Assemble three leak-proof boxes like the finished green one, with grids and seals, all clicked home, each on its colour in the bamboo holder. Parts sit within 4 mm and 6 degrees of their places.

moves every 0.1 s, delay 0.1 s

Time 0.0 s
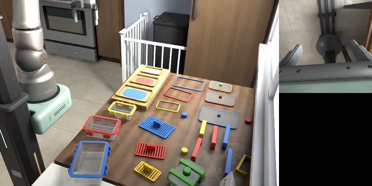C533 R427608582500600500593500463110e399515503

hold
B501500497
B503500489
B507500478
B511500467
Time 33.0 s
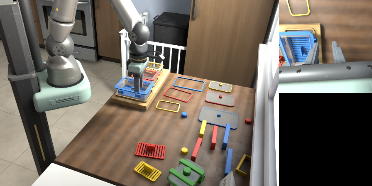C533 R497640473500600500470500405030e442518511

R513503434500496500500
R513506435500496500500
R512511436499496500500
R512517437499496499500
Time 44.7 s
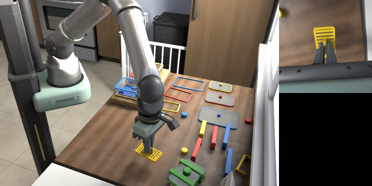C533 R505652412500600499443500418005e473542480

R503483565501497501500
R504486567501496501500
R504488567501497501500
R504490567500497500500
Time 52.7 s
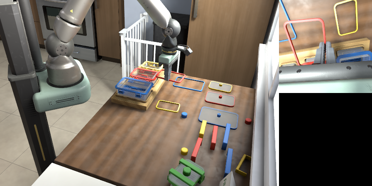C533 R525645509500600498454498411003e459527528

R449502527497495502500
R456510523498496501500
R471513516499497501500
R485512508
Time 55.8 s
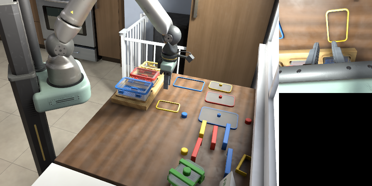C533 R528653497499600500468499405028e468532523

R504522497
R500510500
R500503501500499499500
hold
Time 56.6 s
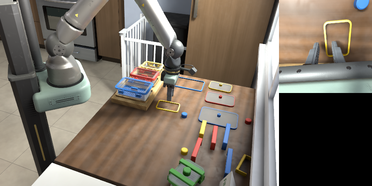C533 R531665494500600500469500405028e477539521

R500511500
R500506500
R500502500
hold
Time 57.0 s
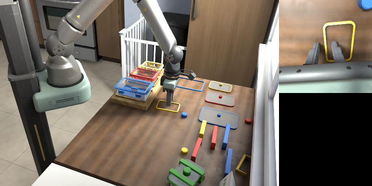C533 R531669494500600500469500405028e479541520

R500500500500500500472
hold
hold
hold
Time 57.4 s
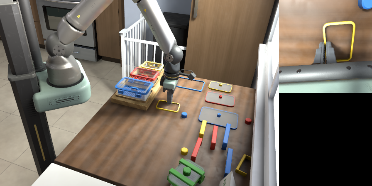C533 R531669494500600500469500405004e479541520

hold
hold
R500489500
R500476501
R498461506
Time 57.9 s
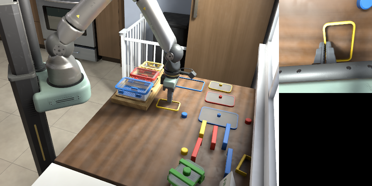C533 R531666494500600500469500405003e478540520

R497451513
R494448527501501500500
R492454541
R489466553501501500500
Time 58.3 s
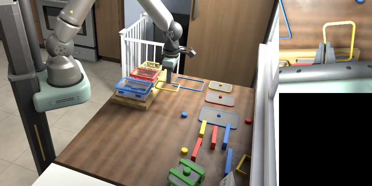C533 R528642506501600501468501405003e460527525

R488479561502502500500
R487492565502502500500
R486502566502502500500
R486510565502502499500
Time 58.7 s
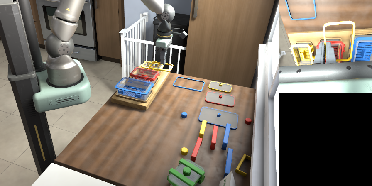C533 R522637535501600503465503406003e450523532

R487515563503501499500
R488519557
R491521547502501500500e503510525
R494519531
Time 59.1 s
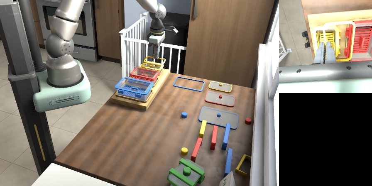C533 R517645560502600506464506407003e450526543

R497515517
R499508507
hold
hold
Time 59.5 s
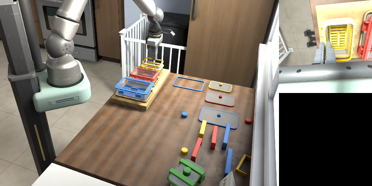C533 R516649564502600506463507407003e451528546

hold
R500506499
R500511499
R500508500
hold
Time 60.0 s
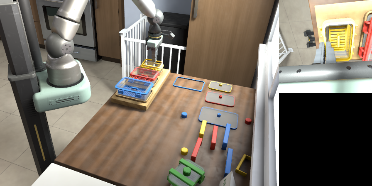C533 R516652564502600506463507407003e453530547

hold
hold
R500500500500501500510
hold
hold
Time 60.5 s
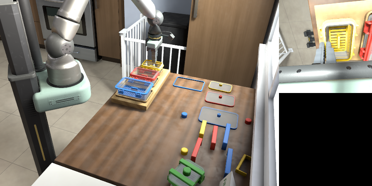C533 R516652564502600507463507408013e452530547

hold
R500495500
R500487500
R507480497500499500515
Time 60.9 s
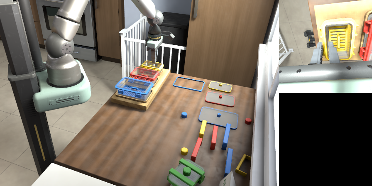C533 R516651564502600506463507408013e451528546

R520477492
R536481487499500501500
R548491482498500501500
R554502480497500501500
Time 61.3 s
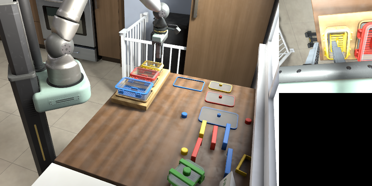C533 R528642560502600505463506407028e457531545

R555508479
R553515480498499500500
R550524481498499500500
R541531485498500500500
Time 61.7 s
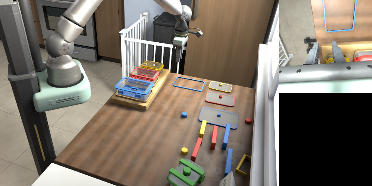C533 R552647551500600502464502407028e476546545

R529534488
R517530493
R507523498
R502513500
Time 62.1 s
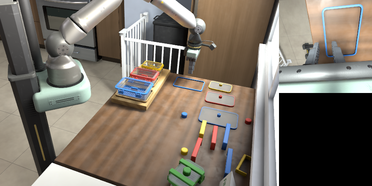C533 R563659546500600500464500407028e484556544

R500505500499500500500
R500501500
hold
hold
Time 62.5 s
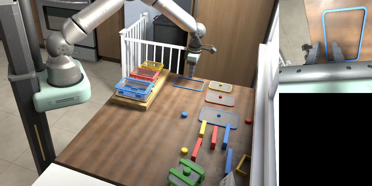C533 R563663546500600500464499407028e486558545

R500507500
R500513501
R500515501
R500512500
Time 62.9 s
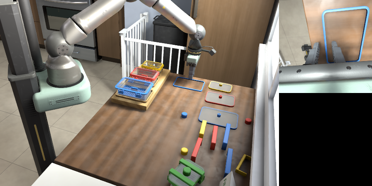C533 R563667547500600499464499407028e487560545

hold
R500502500
R500500501500500500472
hold
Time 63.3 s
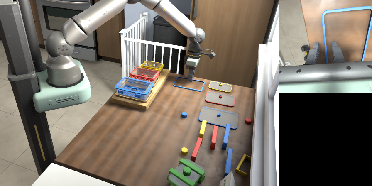C533 R563669546500600499464499407028e487561546

R500500500
hold
hold
hold
R499489500
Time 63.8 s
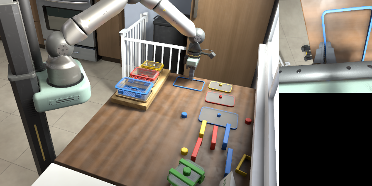C533 R563669547500600499464499407003e488561546

R498477499
R490464495
R481456490
R466457483501500500500
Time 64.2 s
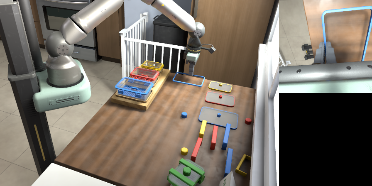C533 R560657545500600500464500407003e480550544

R454465478e460455488
R447474475501500500500e458458487
R443482473
R442489471501500500500
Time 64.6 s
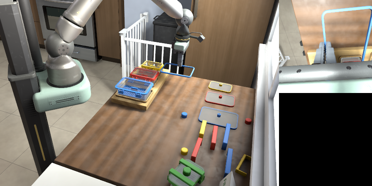C533 R540643535501600502464502407003e462531537

R440494471
R440499470501501501500
R441503471
R447507474501500500500
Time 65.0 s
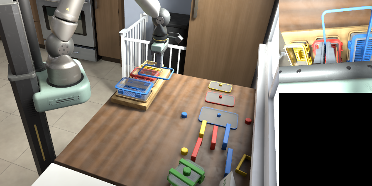C533 R516641524502600503463504407003e448522528

R455510478
R469512485
R483511492
R493507497
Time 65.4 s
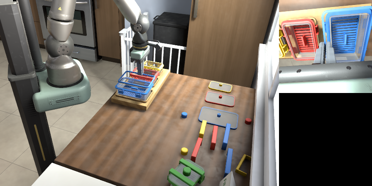C533 R496645514502600504463505407003e438517520

hold
R500500500
hold
R501501500
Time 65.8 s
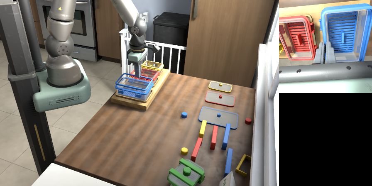C533 R495646513502600504463504407003e438517520

R501506500
R501511500
R500508500
hold
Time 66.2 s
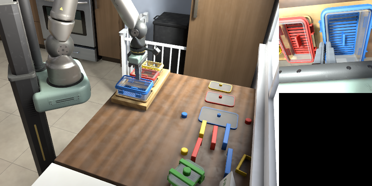C533 R495650513502600504463504407003e441518521

hold
hold
R500500500501500500510
hold
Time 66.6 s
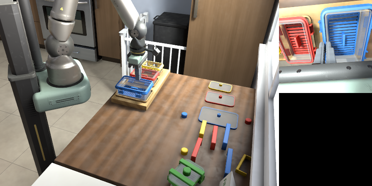C533 R495650513502600505463505407006e442518521

R500500500500500500500
hold
R500498500
R500489500
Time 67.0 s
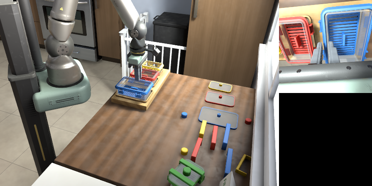C533 R495650513502600505463505407013e442518521

R504480500500500500525
R522478497
R543481494
R557489493499500501500
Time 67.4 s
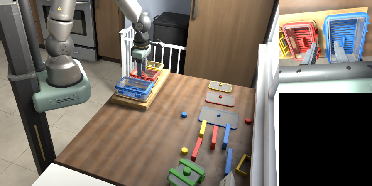C533 R502641512502600505463505407038e438517520

R564495492
R567499492499499500500
R567502491
R567504492499500500500e549533508
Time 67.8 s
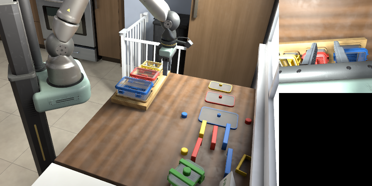C533 R534639509501600503464503407038e462528525

R567507492498500500500e548538506
R566510492e547542499
R565513491e546546494
R565517491499499499500
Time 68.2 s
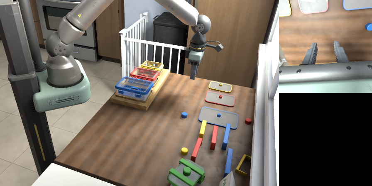C533 R564643505500600501464501407038e484548526

R562522492
R552529493
R541532494
R525528497
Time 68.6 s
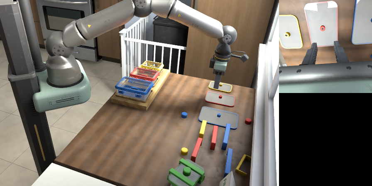C533 R587655502500600500465500406038e501574519

R511521499
R503510500499500499500
hold
hold
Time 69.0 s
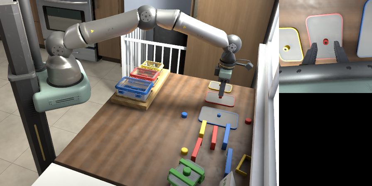C533 R590661502500600499465500406038e503580517

hold
R500507500
R500514500
R500515500
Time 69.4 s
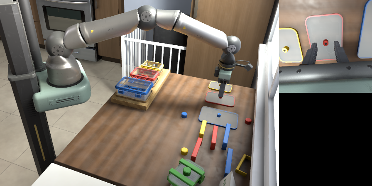C533 R590664502500600499465500406038e503581517

R500512500
R500507499
hold
R500500500
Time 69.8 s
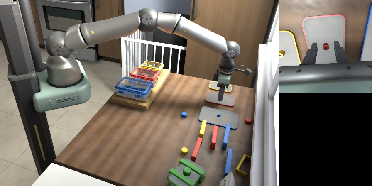C533 R590667502500600499465500406038e504583517

R500500500500500500462
hold
hold
hold
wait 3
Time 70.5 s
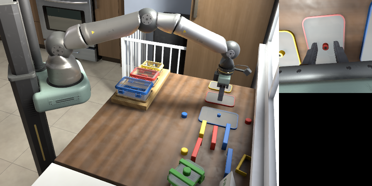C533 R590667502500600499465500406013e504583517

hold
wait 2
R499490501
R497479501
R486468505
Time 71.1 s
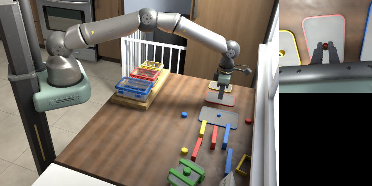C533 R589664502500600500465500406013e503580518

R472463510
R458464515
R448472518500501501500
R442480520
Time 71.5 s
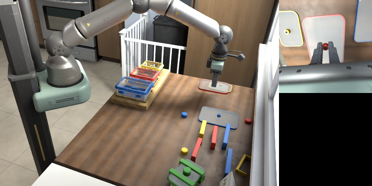C533 R578651506501600500465500406013e494561524

R440484521e457454520
R439488521
R439492522
R439495521499501501500
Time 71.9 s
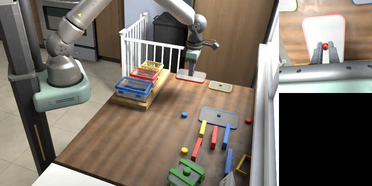C533 R549643516501600500464500407013e470535533

R439497521
R439499521
R440501521
R446504519500501501500
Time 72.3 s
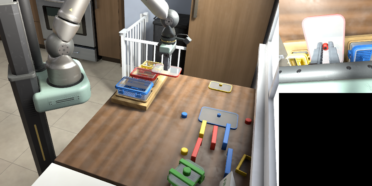C533 R521642525501600499464499407013e450523533

R454507516
R468509511
R482508506
R493505503
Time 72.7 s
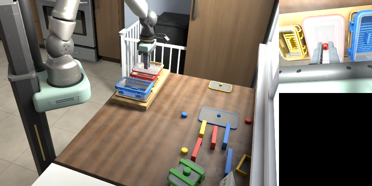C533 R504645531500600499463499407013e442520531

hold
hold
hold
R500507500
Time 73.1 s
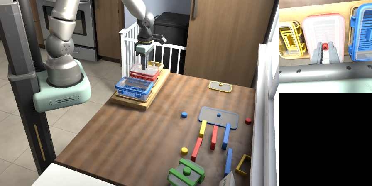C533 R503646532500600499463499407013e442520532

R501514500500499499500
R501516500
R500514500
R500511500
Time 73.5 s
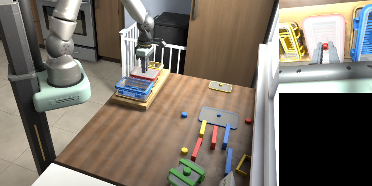C533 R503650532501600500464500407013e446522533

R500510500500500500500
R500503500
R500497500
R500496500
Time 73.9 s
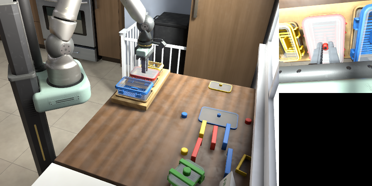C533 R503650532500600500464500407013e445521533

hold
hold
hold
R500501500
R500503500500500500516
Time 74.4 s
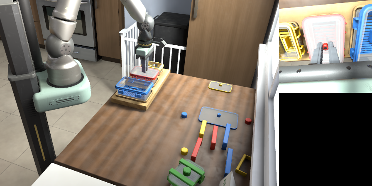C533 R503649532501600500464500407013e445521533

hold
hold
hold
R500498500
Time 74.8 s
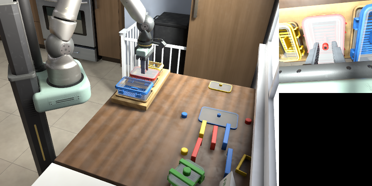C533 R503650532501600500464500407029e445521533

R500490500
R502482498500500500509
R513479488
R527481477
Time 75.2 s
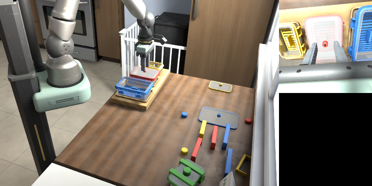C533 R505643530501600500464500407038e442520530

R539487468
R545494462
R548498459
R547500459e540520498
